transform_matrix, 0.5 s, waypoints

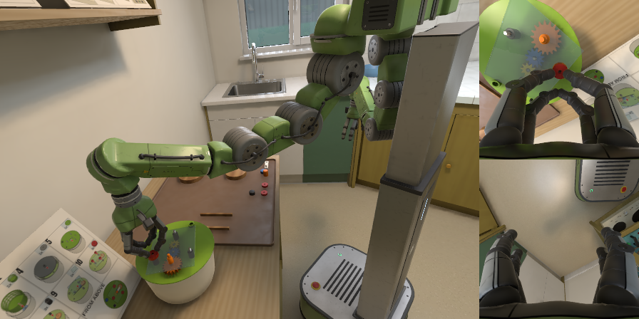R 251 -386 34, 0 0 -100, 0 100 0, 126, tips 18 -74 147, 18 74 147, -18 74 147, -18 -74 147. L 259 764 166, 0 1 -100, 2 100 1, 11, tips 18 13 145, 18 -14 145, -18 -6 145, -18 4 146. Base. Camera -267 874 647, 66 -57 -49, -69 -71 -12
right matrix: -1.000 0.000 0.000 0.251 0.000 1.000 0.001 -0.386 0.000 0.001 -1.000 0.034; gripper: 0.126; thumb: 0.018 -0.074 0.147; index: 0.018 0.074 0.147; middle: -0.018 0.074 0.147; ring: -0.018 -0.074 0.147
left matrix: -1.000 0.023 -0.005 0.259 0.023 1.000 0.007 0.764 0.005 0.006 -1.000 0.166; gripper: 0.011; thumb: 0.018 0.013 0.145; index: 0.018 -0.014 0.145; middle: -0.018 -0.006 0.145; ring: -0.018 0.004 0.146
base: 0.000 0.000 0.000

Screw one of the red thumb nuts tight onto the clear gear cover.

right matrix: -1.000 0.000 0.000 0.251 0.000 1.000 -0.001 -0.385 0.000 -0.001 -1.000 0.035
left matrix: -0.945 0.326 0.004 0.258 0.326 0.945 -0.006 0.758 -0.006 -0.004 -1.000 0.158; gripper: 0.000; thumb: 0.019 -0.010 0.133; index: 0.018 0.020 0.125; middle: -0.018 0.028 0.122; ring: -0.018 -0.030 0.121
